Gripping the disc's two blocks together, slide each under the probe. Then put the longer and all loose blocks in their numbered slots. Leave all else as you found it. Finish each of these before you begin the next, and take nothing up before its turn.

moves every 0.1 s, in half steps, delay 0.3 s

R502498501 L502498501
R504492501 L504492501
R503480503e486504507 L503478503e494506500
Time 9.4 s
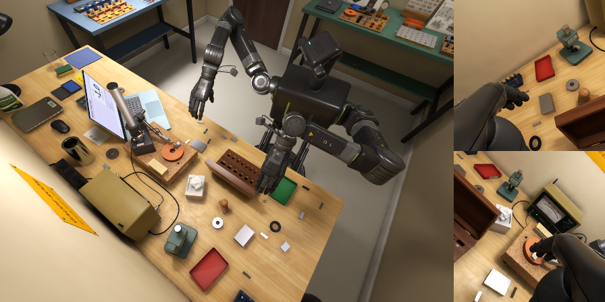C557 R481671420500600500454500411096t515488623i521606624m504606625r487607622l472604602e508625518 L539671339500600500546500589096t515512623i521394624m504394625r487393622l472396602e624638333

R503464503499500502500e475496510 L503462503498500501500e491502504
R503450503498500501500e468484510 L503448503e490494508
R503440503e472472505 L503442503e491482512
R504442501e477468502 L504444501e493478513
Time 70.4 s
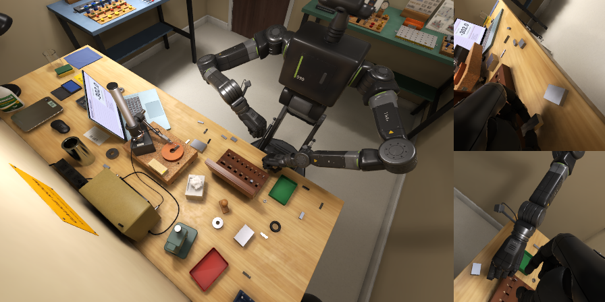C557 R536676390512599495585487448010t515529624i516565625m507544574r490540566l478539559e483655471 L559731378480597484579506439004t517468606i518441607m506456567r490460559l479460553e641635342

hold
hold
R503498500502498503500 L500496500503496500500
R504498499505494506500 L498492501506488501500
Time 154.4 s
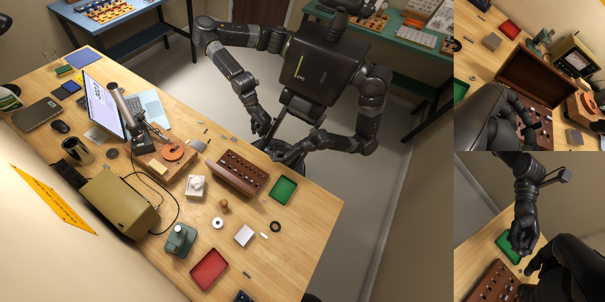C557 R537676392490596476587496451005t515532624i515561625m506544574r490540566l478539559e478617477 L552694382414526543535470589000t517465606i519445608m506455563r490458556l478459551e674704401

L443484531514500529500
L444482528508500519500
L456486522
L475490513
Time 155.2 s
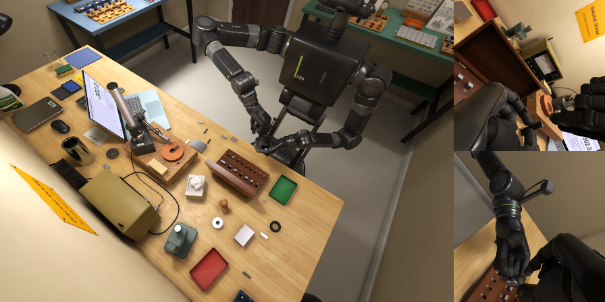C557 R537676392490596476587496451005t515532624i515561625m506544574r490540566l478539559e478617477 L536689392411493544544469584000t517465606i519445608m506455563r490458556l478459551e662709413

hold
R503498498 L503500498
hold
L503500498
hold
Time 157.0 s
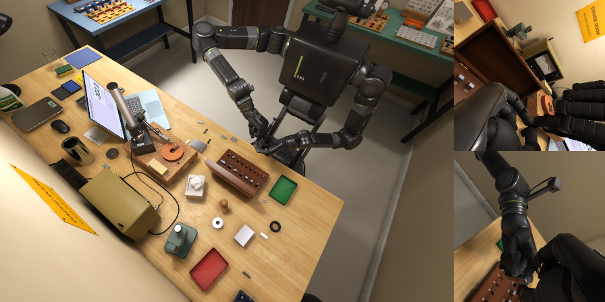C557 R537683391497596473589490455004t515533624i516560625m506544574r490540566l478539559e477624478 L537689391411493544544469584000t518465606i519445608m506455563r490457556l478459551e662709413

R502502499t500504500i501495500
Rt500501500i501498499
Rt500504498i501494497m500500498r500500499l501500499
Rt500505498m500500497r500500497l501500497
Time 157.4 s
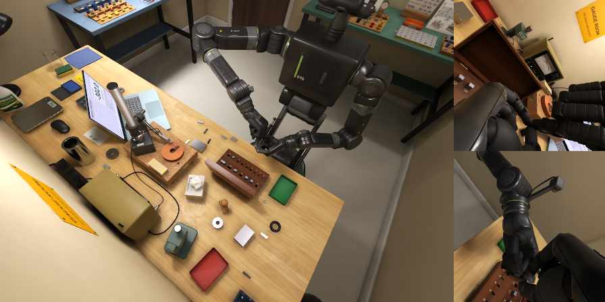C557 R537684391497596473589490456000t515538624i516555626m506544574r490540566l478539559e477624478 L537689391411493544544469584000t519465606i519445608m506455563r490457556l478459551e662709413

Rt500506498i500493498m500500497
Ri501494499m500500497r500500497l500500497
Rm500500497r500500497 Lt500495498i501505497
Ri501493498m500500497l500501498 Lt500498499i500502499
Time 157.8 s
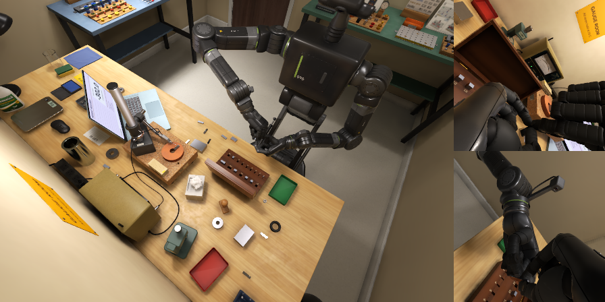C557 R537684391497596473589490456000t515539624i516553625m506544572r490540565l479539558e477625478 L537689391411493544544469584000t519465606i519445608m506455562r490457556l478459551e662709413

Rm500500497r500501498 Lt500501500i500499500
L502498499499500498500
L502498499499500496500t500503500i499497500
Lt500503500
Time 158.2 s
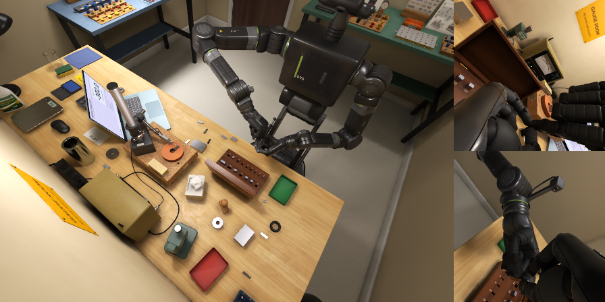C557 R537684391497596473589490456000t515539624i516553626m506544569r490540561l479540555e477625478 L537689391411493544544469584000t518465606i519445609m506455562r490457556l478459551e662709413

L500498500498502497500t500506501i499494500m500500501r500500501l500500501
L500498500498502497500t500505500i499492499m500501506r500502503l500501503
L502498499498502497500t499502500m500502507r500503504l501503504
Lm500501507r500503504l501501504
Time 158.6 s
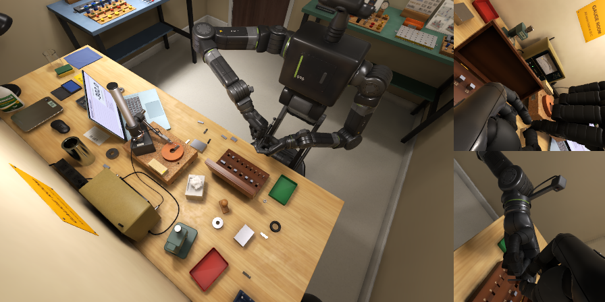C557 R537684391497596473589490456000t515539624i516553626m506544567r490541560l478540554e477625478 L537689391411495544544469584004t518467606i518443609m506455563r490457556l478459551e662709413

L503500498499500498500m500500506r500501506
L514500495l500500502
Rt502505499i501494498r500501499 L528500484499500498500r500499504l501501504
L543504467495502494500i500501500l501501503
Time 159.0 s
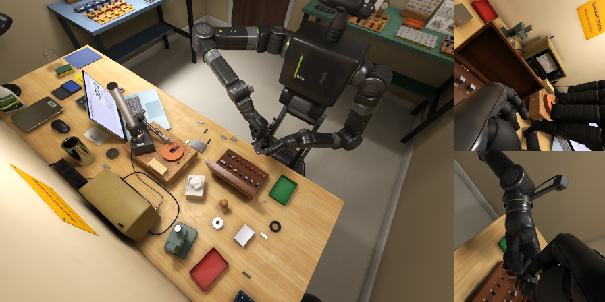C557 R537684391497596473589490456000t515539624i516553626m506544567r490541560l479540554e477625478 L537689391411498545544469584010t518471606i517435608m506457570r490460560l478461555e661709412

L546508447491502487500
L539514427484502477500l500500501
R503500498 L529518414479502471500
R505508489502502503500 L516520407477502468500e510458399
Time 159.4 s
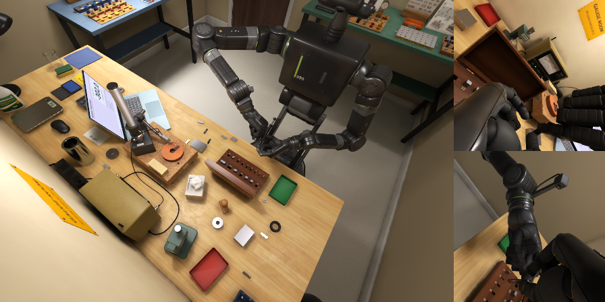C557 R537684391497596473589490456000t515539624i516553626m506544567r490541559l479540554e477625478 L540689389411499545544469585010t517471606i517435608m506457574r490460566l479461558e666708409

R511520477503502508500 L510522404474502467500
R519542454506504515500 L502524404473504466500
R529560437508506521500e533486392 L501524406474504464500
R535574425509510526500 L499524407475502466500
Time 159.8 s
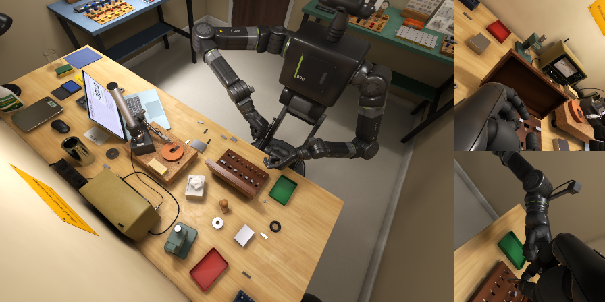C557 R538684391496596473589491455000t515538624i516552626m506544567r490542559l479540554e478624477 L547694373413521545540473588010t517471606i518435608m506457574r490460566l479461560e671701392

R535580423508510529500 L499526407475502466500
R534586428508510529500 L498526408474502467500
R530584436509508526500 L496526409473502466500
R523574454506508523500 L494526410473502466500
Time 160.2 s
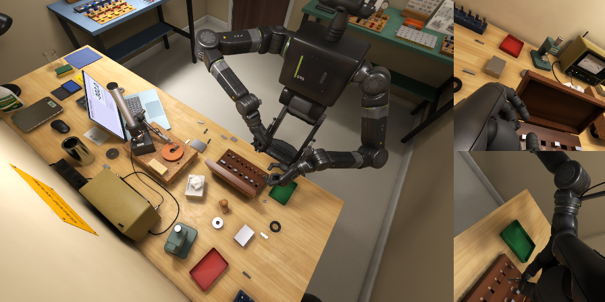C557 R541695380483596479587504452000t515538624i516552626m506544567r490542559l479540554e483623458 L547700354422548541537481591010t517471606i518435608m506457574r490460566l479461560e668693376

R516558471505506516500e546524444 L491528413474502464500
R507540485501504512500e531516465 L489528414475502466500
R504530492501502509500 L489530414474502467500
R502518499 L491530413473502466500
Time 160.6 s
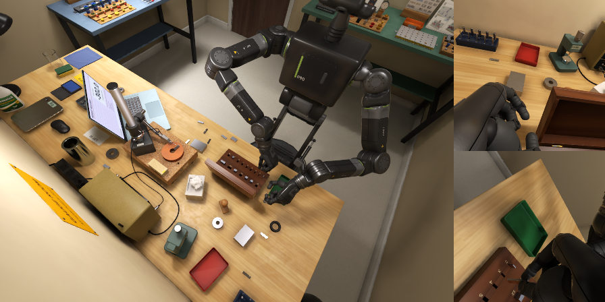C557 R547712367466593487582523448000t515538624i516552626m506544567r490542559l479540554e495628437 L547707335437570532535489593010t517471606i518435608m506457574r490460566l479461560e661686366

L489534414473502466500
R500500503 L490538421474502467500
L490542428475502469500
L490536445480502475500
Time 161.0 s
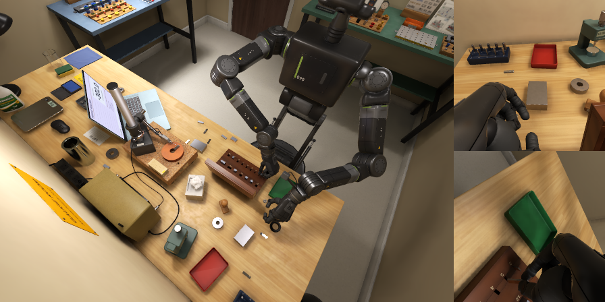C557 R548718365460591489579528446000t515538624i516552626m506544567r490542559l479540554e500631432 L546713319452585521535496594010t517471606i518435608m506457574r490460566l479461560e650681360

L493526463485502483500
L497514482490500490500
hold
hold
